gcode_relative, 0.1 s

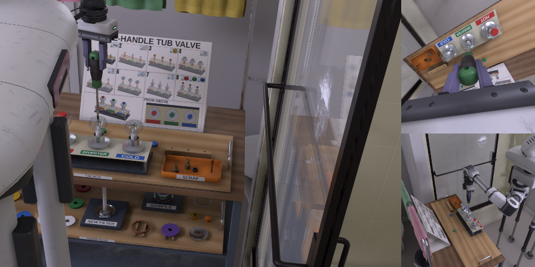R 585 -196 1162, -1 0 -100, 40 92 0, 31. Base. Camera -644 -339 1700, 85 -10 -52, -8 -99 7

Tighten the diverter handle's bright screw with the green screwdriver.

G91 G1 X-0.2 Y0.5 Z0.0 A-0.2 B0.1 C-2.7 S21.3
